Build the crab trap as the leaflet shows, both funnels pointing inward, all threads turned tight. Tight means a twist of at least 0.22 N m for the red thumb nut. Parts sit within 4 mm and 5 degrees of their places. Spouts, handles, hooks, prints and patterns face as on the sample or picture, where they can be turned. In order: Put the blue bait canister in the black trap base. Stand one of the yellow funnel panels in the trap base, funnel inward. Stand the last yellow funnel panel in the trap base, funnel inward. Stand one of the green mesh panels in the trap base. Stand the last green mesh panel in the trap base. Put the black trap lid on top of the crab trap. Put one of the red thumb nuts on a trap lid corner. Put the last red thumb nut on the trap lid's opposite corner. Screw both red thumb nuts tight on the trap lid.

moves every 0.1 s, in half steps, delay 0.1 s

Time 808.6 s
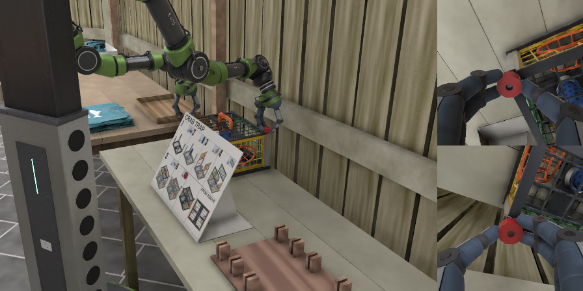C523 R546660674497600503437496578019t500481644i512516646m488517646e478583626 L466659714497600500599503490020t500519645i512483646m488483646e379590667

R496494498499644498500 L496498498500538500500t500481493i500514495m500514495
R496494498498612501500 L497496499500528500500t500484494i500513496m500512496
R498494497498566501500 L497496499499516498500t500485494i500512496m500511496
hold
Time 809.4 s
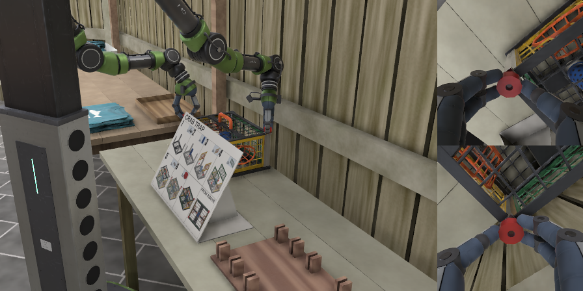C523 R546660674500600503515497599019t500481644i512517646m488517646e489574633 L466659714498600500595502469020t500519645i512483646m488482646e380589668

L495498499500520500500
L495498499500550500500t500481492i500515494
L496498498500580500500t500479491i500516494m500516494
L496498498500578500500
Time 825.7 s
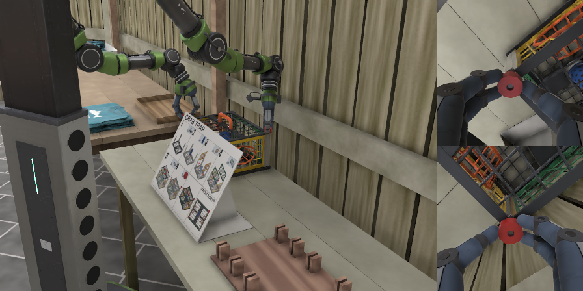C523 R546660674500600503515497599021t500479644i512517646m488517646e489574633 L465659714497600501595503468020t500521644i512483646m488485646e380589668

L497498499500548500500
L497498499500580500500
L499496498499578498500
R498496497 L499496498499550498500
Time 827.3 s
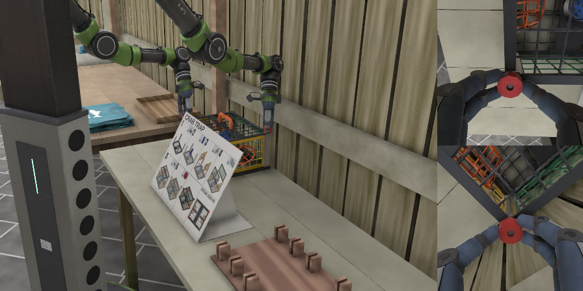C523 R546660674500600502515498599021t500479644i512517646m488517646e489574633 L465660714500600502533502406020t500521644i512483646m488485646e393579679

hold
L498496497500510500500
L498496497500524500500
L498496497500540500500
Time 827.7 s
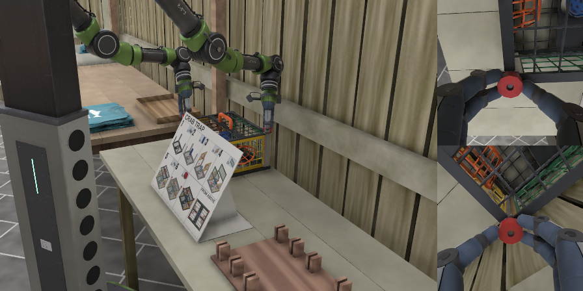C523 R546660674500600503515497599021t500479644i512517646m488517646e489574633 L465659714500600502529502404020t500521644i512483646m488485646e394578679

L498496497500548500500
L498496497500538500500
L498496497500522500500
hold
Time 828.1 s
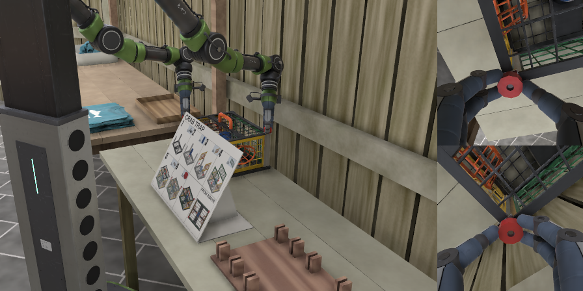C523 R546660674500600503515497599021t500479644i512517646m488517646e489574633 L465660714500600502506502400020t500521644i512483646m488485646e398574681

hold
hold
R496496498500500500500t500521492m500481492
hold
hold
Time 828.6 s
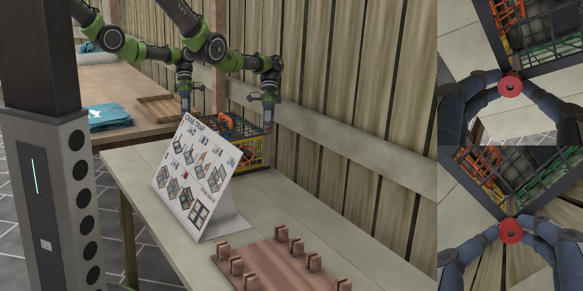C523 R546660674500600502515498599021t500479644i512517646m488517646e489574633 L465659714500600502504502400020t500521644i512483646m488485646e398574681

hold
R498496497502498499500t500513495i500489496m500488495 Lt500488496i500512496m500509497
R498496497502496499500t500502499i500498499m500498499 L498496497500498500500t500498499i500502499m500502499
R498496497503492501500t500499500i500501500m500501500 L498496497500494500500t500501500i500499500m500499500
R498496497501490502500t500497500i500502500m500502500 L498498497500490500500t500502500i500498500m500498500
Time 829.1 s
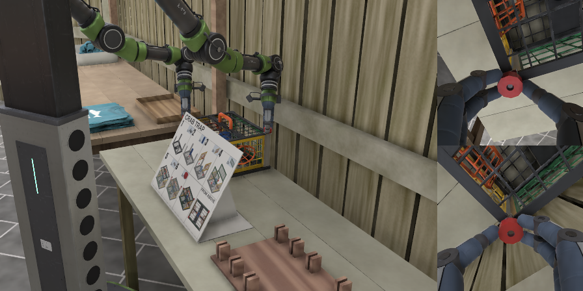C523 R546659674501600502514498599023t500479645i512518646m488518647e488575633 L465659714500600502504502400022t500522644i512482647m488484646e398574681

R498496497501486502500t500496500i500503500m500503500 L498498497500486500500t500503500i500497500m500497500
R499498498500476500500 L498498497500478500500t500503500
R497498499502440499500t500499500m500502500 L497498499500448500500t500502500m500498500
R498498501502400499500t500501500 L497498499500416500500t500499500
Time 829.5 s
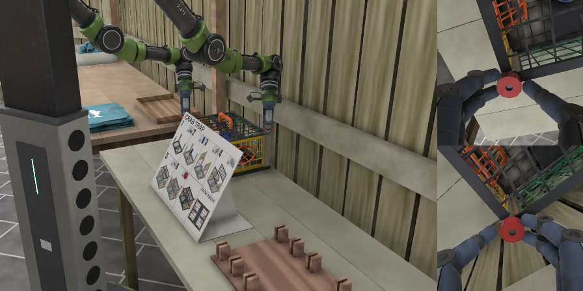C523 R546659674500600503504497600030t500475645i512522647m488521647e487576632 L466659713500600502514502401029t500525645i512479647m488480646e396576680

R496498500502370499500 L495498499500392500500m500499499
R496496498500358500500i500502500m500503500 L495498499500382500500t500498500m500500499
R496496498499356498500t500499501 L496498498500380500500
R498496497499356498500i500502500 L498498497499380498500t500501500i500497499m500497500
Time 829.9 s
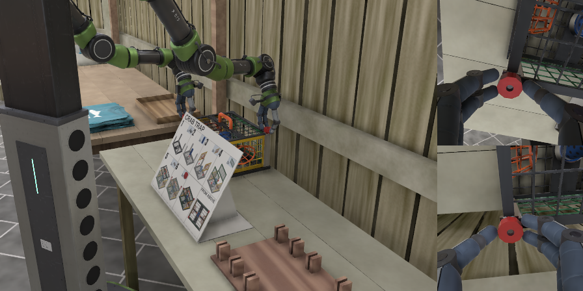C523 R546659674497600503435496576030t500476645i512523647m488523647e476586624 L465659714497600502569503428028t500524645i512478647m488479646e386585673

R497498499501356497500 L499498498501380497500i500497500
R499498498502356499500i500501500 L497498499502382499500
R497498499502362499500 L499498498502386499500
R500498500502370499500 L499498498501392497500t500501501m500499501
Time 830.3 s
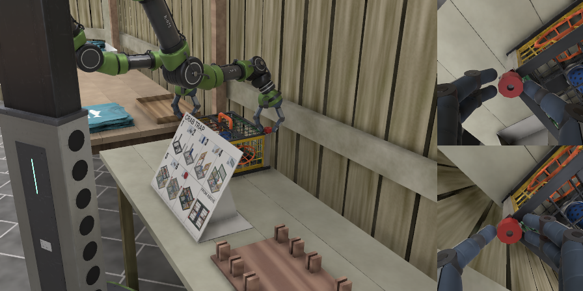C523 R546659674495600499400495501033t500475646i512524647m488525647e468592614 L465659714496600500599504490031t500524645i512476647m488477646e379590666

R500498500502402496500 L499498498501420497500
R502496499502444496500 L499498498501454497500
hold
hold
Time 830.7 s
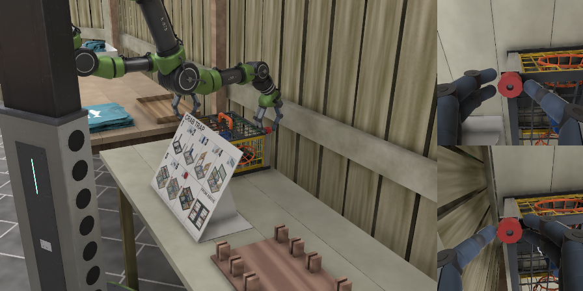C523 R546659674497600498413497450033t500475646i512524647m488525647e467593610 L466659714498600499594502533033t500526645i512476647m488476647e377591663

hold
Rt500502500i500498500m500498500 L497498499500502500500t500498500i500502500m500502500
R496498498500502500500t500505500i500495500m500494500 Lt500495500i500505500m500505500
R496498498500504500500t500505500i500495500 L497498499500504500500t500495500i500505500m500505500
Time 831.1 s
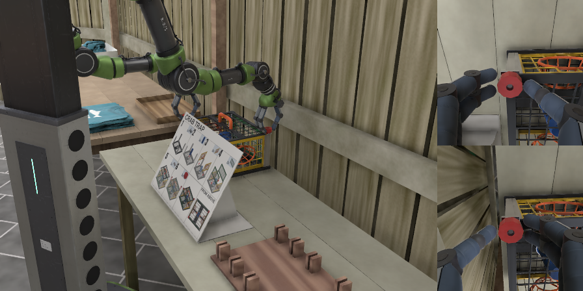C523 R546659674498600499414497449031t500475646i512524647m488524647e467593610 L466659714498600499594502534031t500525645i512476647m488476647e377591663

R497498499500506500500t500505500i500495500m500494500 L497498499500504500500t500495500i500505500m500505500
R497498499500510500500t500500499i500495500m500494500 L497500499500510500500t500501500i500505500m500505500
R496498498500520500500i500495500m500499500 L496500498500518500500t500501500i500505500m500501500
R496498498500552500500i500498500 L496498498500534500500t500494498i500503499m500504499
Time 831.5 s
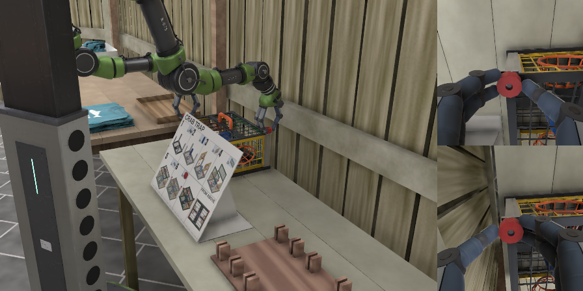C523 R546659674497600499412497453024t500477646i512518647m488519647e467593610 L466659714498600499595502530025t500523646i512481647m488481647e377591663

R496500498500588500500t500511497i500495498m500493497 L497498499500548500500t500484495i500508497m500509497
R497498499500612500500t500520493i500489495m500486494 L497500499500560500500t500476490i500514494m500515494
R498498501499622498500t500516495i500491496m500488496 L497500499500564500500t500475489i500517493m500517493
R497496499499626498500t500516495i500491497m500487496 L496498498500566500500m500518493
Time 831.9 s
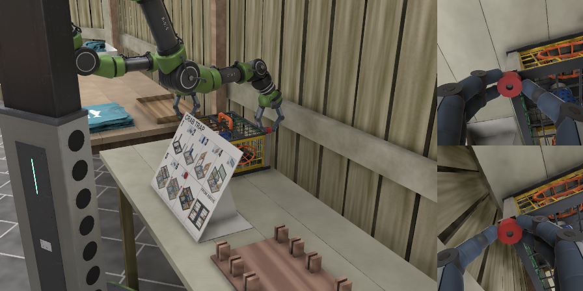C523 R546659674496600500400496501020t500479645i512515646m488518646e469591615 L466659714497600500600503502021t500520645i512483646m488482646e378590666

R497496499499620498500t500517494i500489496m500484495 L496498498499562498500
R499496498499586498500t500519492i500487495m500482493 L496498498499544498500
Rt500521491i500485494m500480492
Rt500522491i500484494m500479492
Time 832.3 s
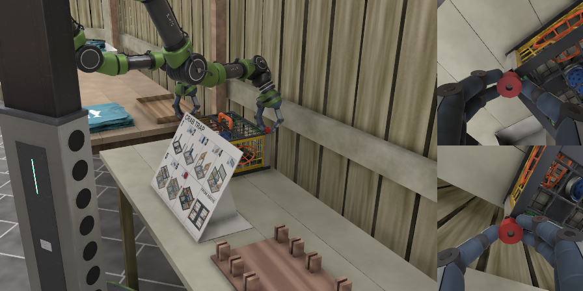C523 R546659674498600502419497559020t500480645i512515646m488519647e474587622 L466659714498600501595502470020t500520645i512483646m488482646e380589668

Ri500484493
hold
R499496498500502500500 L496498498500502500500
R497496499500512500500 L496498498500510500500
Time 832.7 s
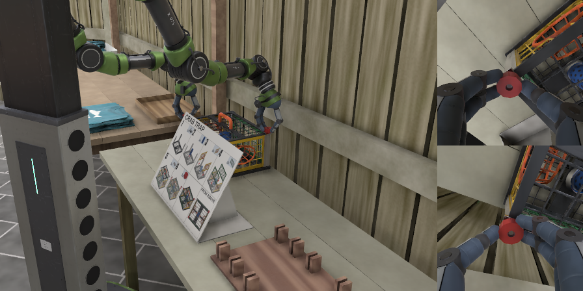C523 R546659674498600502421497562019t500481644i512515646m488519647e474587622 L466659714498600501595502468020t500520645i512483646m488482646e380589668

R497496499500526500500 L496498498500522500500
R497496499500548500500 L496498498500538500500
R497496499500568500500 L496498498500550500500
R499496498500584500500 L496498498500558500500
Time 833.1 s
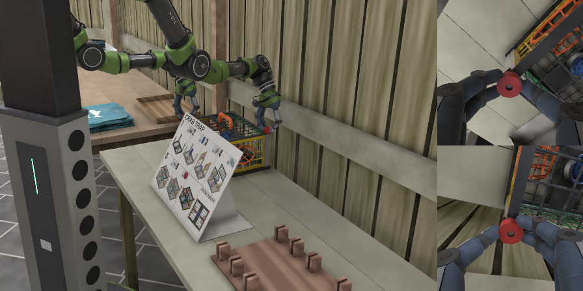C523 R546659674498600502438497578019t500481645i512515646m488519647e477584625 L466659714498600502587503451020t500520645i512483646m488482646e383587671

R499496498500584500500 L496498498500558500500
R499496498499562498500 L496496498500540500500
hold
R499496498500512500500 L497496499497506499500
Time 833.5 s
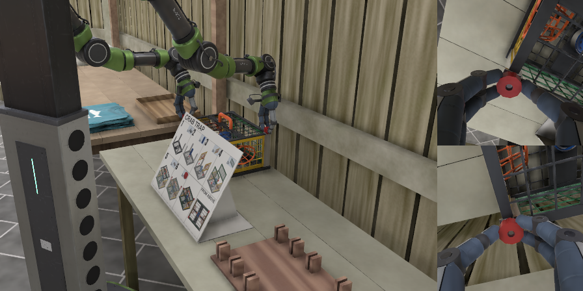C523 R546660674499600503472497596019t500481645i512515646m488519647e482580629 L466659713498600502571503430020t500520645i512483646m488482646e386585673

hold
hold
L496498498500500500500
R499496498500504500500 L496498498500502500500
R499496498500512500500 L496498498500512500500
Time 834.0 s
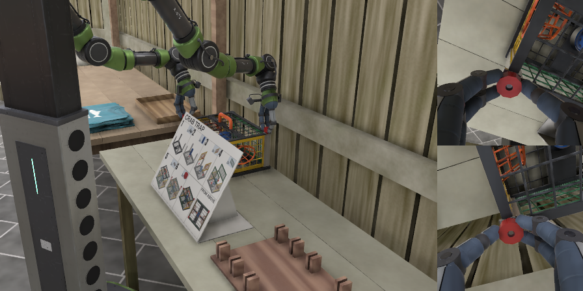C523 R546660674499600503473497596019t500481645i512515646m488519647e482580630 L466659714498600501571502430020t500520645i512483646m488482646e386584674

R499496498500524500500 L496498498500526500500
R499496498500530500500 L496498498500558500500
R499496498500530500500 L496498498500584500500
L496496498500572500500
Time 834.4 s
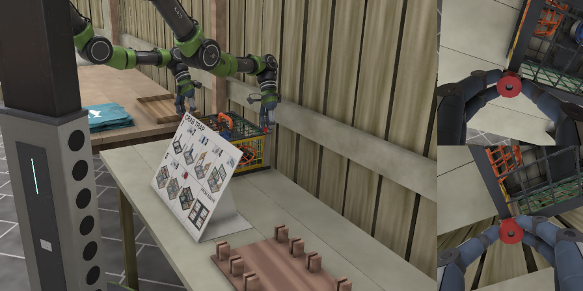C523 R546660674499600503484497599019t500481645i512515646m488519647e485578631 L466659713498600502555503416020t500520645i512483646m488482646e391581677

R499496498500512500500
L496496498500514500500
hold
hold
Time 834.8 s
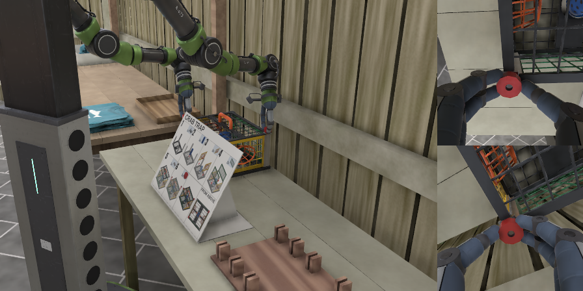C523 R546660674500600503491497600019t500481645i512515646m488518647e485577632 L465659713499600503532503405020t500520645i512483646m488482646e393579679

Rt500516494i500488496m500484494 L497498499499510498500
Rt500506498i500496499m500494498 L497498499499522498500
Rt500499500i500501500m500501500 L496496498500540500500
Rt500498500i500502500m500502500 L496496498500548500500
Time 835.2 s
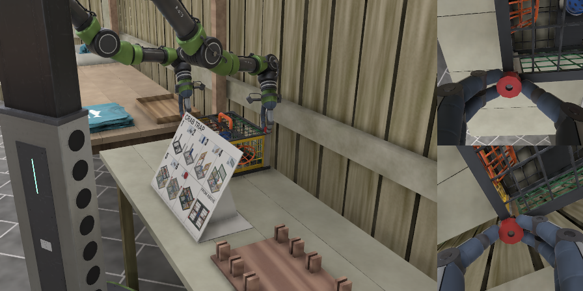C523 R546659674500600503491497600020t500480645i512516646m488519647e485577632 L465659713500600502524502403020t500520645i512483646m488482646e395577680

Rt500497500i500503500m500502500 L496496498500540500500
Rt500496500i500504500m500503500
Rt500494500i500509500m500505499
Rt500496500i500510500
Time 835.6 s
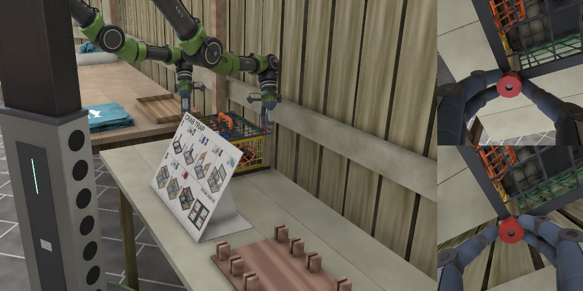C523 R546659674500600503492497600028t500476645i512519646m488523647e485577632 L465659713500600503504503400020t500520645i512483646m488482646e398574681

R496496498
Ri500502500m500501500
hold
hold
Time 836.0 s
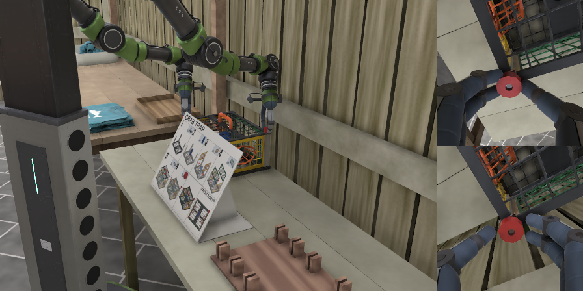C523 R546659674500600503492497600036t500473645i512526646m488526646e485577632 L465659713500600503503503400020t500520645i512483646m488482646e398574681

L497496499
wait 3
L497496499500498500500t500488496i500509497m500510497
Lt500499500i500501500m500501500
L497496499500494500500t500501500i500499500m500499500
L496496498500492500500t500502500i500497500m500497500
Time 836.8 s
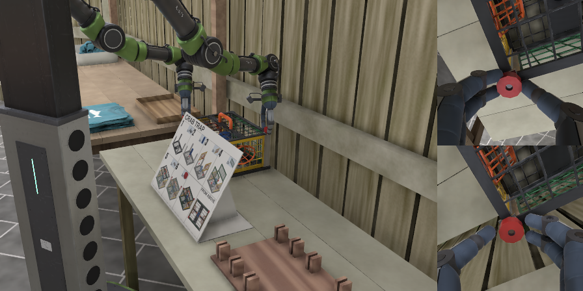C523 R546659674500600503492497600036t500473645i512526646m488526646e485577632 L465659714500600503504503400023t500521645i512482647m488481647e398574681

L496496498500484500500t500503500i500496500m500496500
L496498498500472500500t500503500i500496500
L497498499500434500500i500496500m500496500
L496498500500394500500i500497500
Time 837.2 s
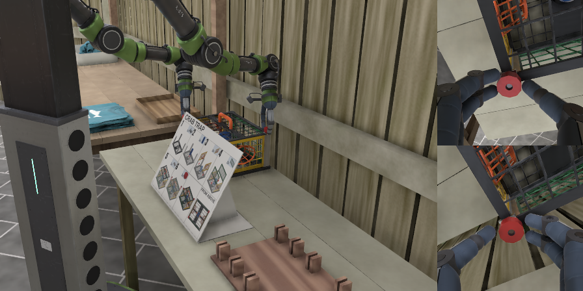C523 R546659674499600503492497600036t500473645i512526646m488526646e485577632 L466659713499600503516503401030t500525645i512478647m488477647e395577680

L495498499499366498500
L496498498501356497500
L496498498501352497500i500499500
L499498498501354497500
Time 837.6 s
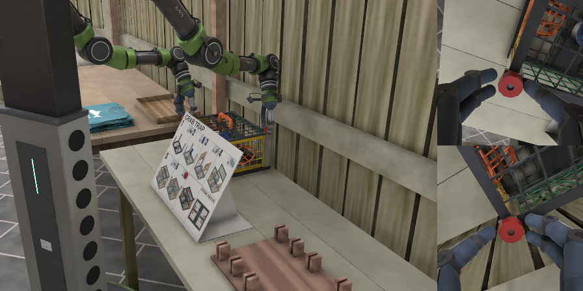C523 R546659674500600503492497600036t500473645i512526646m488526646e485577632 L465659714497600502580504440033t500525645i512476647m488475647e383587671

L499498498501360497500
L499498498501370497500
L500496500501400497500
L502496499501442497500
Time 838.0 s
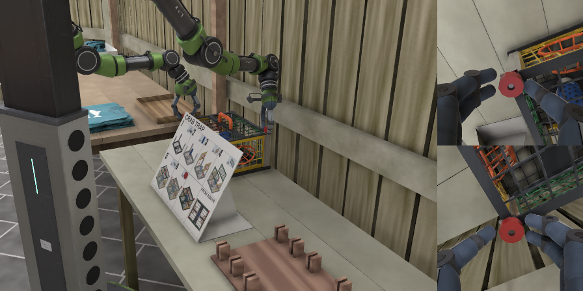C523 R546659674499600503492497600036t500473645i512526646m488526646e486577632 L465659714497600499598503517033t500525645i512475647m488475647e377591664

hold
hold
L496500498500498500500
hold
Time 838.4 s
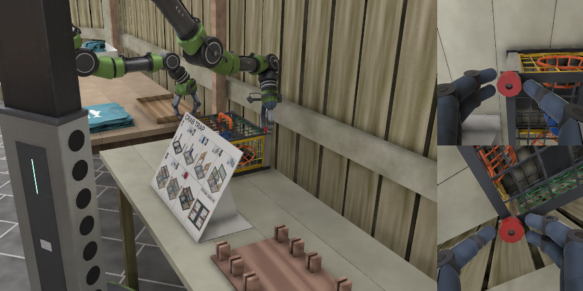C523 R546659674500600503492497600036t500473645i512526646m488526646e486577632 L466659714498600499594502534033t500525645i512475647m488475647e377591663

hold
Lt500499500i500501500m500502500
L497498499500502500500t500495500i500505500m500506500
hold
L497498499500504500500t500495500i500505500m500506500
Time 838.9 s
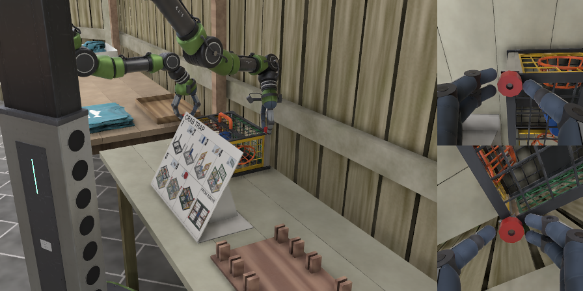C523 R546659674500600503492497600036t500473645i512526646m488526646e486577632 L466659714498600499594502534028t500523645i512478647m488478647e377591663

L496498500500506500500t500499500i500505500m500506500
L496498500500510500500i500502500m500506500
L497498499500518500500t500495499i500503499m500504499
L497498499500544500500t500486495i500509497m500509496
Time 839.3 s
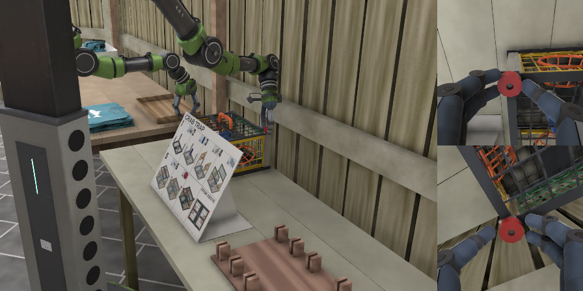C523 R546659674499600503492497600036t500473645i512526646m488526646e486577632 L465659714498600499595503530023t500522646i512481647m488483648e377591663

L497500499500570500500t500485494i500510496
L496498498500588500500t500484493i500511496m500511495
L496498498499590498500t500482493i500512496m500513495
L496496498499566498500t500480492i500513495m500515494
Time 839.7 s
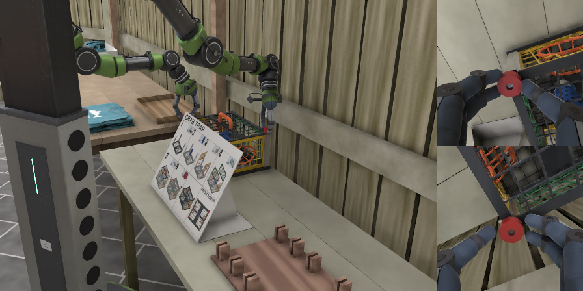C523 R546659674499600503492497600036t500473645i512526646m488526646e486577632 L466659714497600500600503491020t500520645i512482646m488483646e379590667

L497496499499536498500t500478491i500515494m500516493
Lt500478490i500516494m500517493
hold
hold
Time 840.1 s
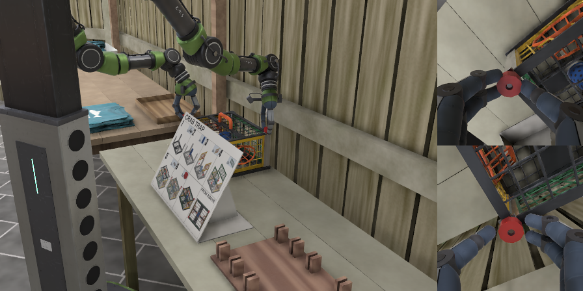C523 R546659674499600503492497600036t500473645i512526646m488526646e485577632 L466659714497600501595503469019t500519645i512483646m488483646e381589668

L497496499500510500500
L496496498500526500500
L495498499500560500500
L496496498500584500500
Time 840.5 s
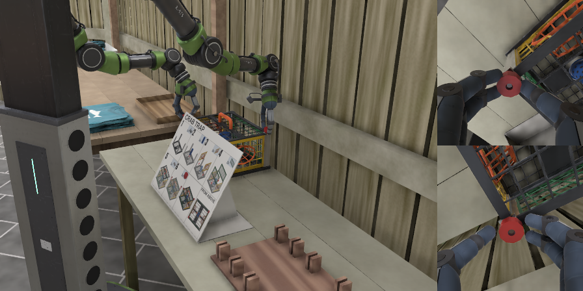C523 R546659674499600503492497600036t500473645i512526646m488526646e485577632 L466659713497600501590503456019t500519645i512483646m488483646e382588670

L496496498499572498500
L497496499499542498500
hold
hold
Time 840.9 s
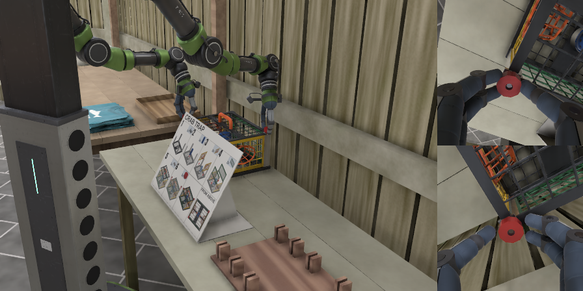C523 R546659674499600503492497600036t500473645i512526646m488526646e485577632 L466659713498600502571502429019t500519644i512482646m488483646e386585674

hold
hold
hold
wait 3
L498496501500510500500
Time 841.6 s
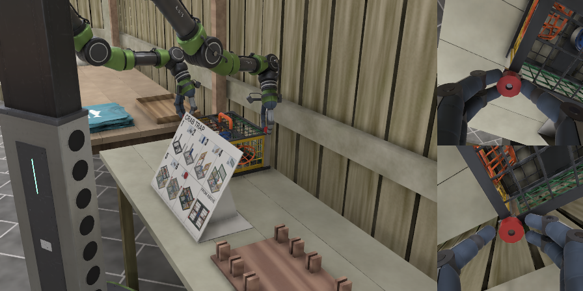C523 R546659674499600503492497600036t500473645i512526646m488526646e485577632 L466659713498600502571503429019t500519644i512482646m488483646e386585674

L497496499500524500500
L497496499500546500500
L497496499500560500500
L497496499499550498500
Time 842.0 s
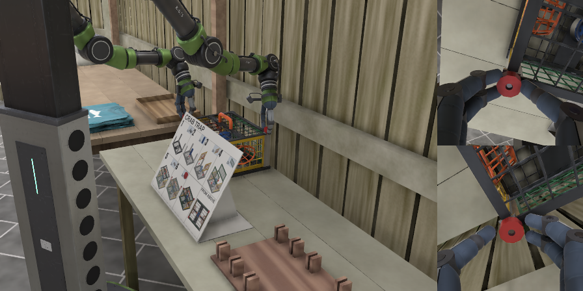C523 R546659674500600503492497600036t500473645i512526646m488526646e486577632 L466659713498600502554503416019t500519644i512482646m488483646e389582676

hold
L498496501499510498500
hold
hold
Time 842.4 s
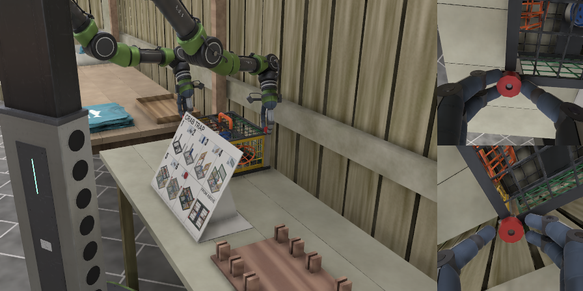C523 R546659674500600503492497600036t500473645i512526646m488526646e485577632 L465659713499600502543502410019t500519644i512483646m488483646e391580678

L497496499500512500500
L497496499500524500500
L497496499500544500500
L497496499500556500500
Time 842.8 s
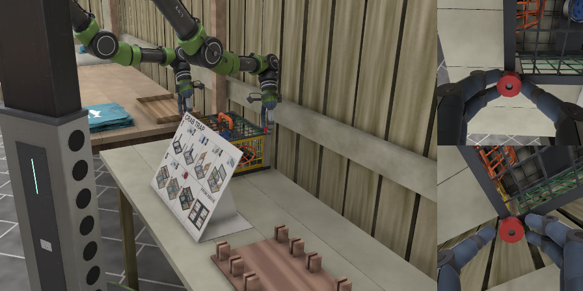C523 R546659674500600503492497600036t500473645i512526646m488526646e486577632 L465659713499600502532503405019t500519644i512483646m488483646e393578679

L497496499500546500500
hold
hold
hold
